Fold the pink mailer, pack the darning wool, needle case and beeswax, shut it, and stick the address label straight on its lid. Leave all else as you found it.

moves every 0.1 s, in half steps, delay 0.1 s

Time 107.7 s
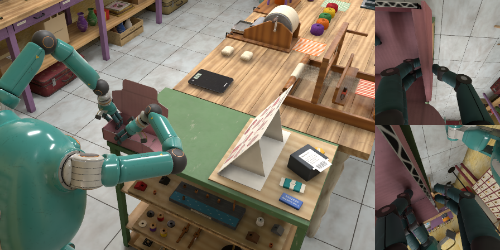C539 R431790576432574504452460422044t500441647i512501642m488503644e494749502 L421792612510598518414500551011t500496641i512467646m488468646e368677592

R482504490m500501500 L513500481500504500500
R484504490496504501500 L514502479500504500500
R484504490496504501500 L514502479500504500500
R484506490496504499500 L512502479500504500500
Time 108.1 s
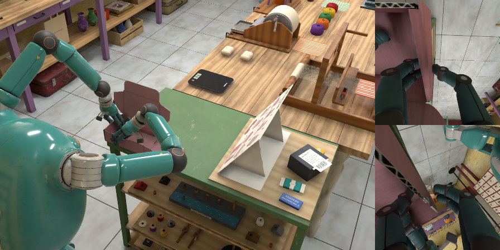C539 R428790574433574504449459424042t500443647i512501642m488505644e494748502 L423792608511598518415500553011t500496641i512466646m488469646e371677590

R482506490496504499500 L512502479500504500500
R482504490498504499500 L512502479497504501500
R482504490498504499500 L512502479497504501500
R484504492498504499500 L512502479500504500500
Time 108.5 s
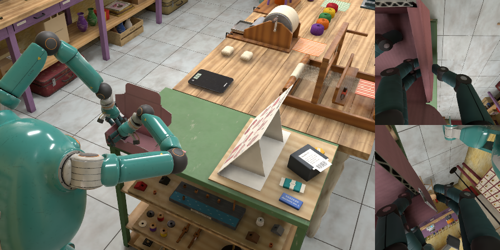C539 R425790572435575506446459426042t500444647i512501642m488505644e495748501 L426792604511598517417500556011t500495641i512467646m488469646e373677588

R487504494497504501500 L510500482500504500500
hold
L501502498t500483490i500518496
hold
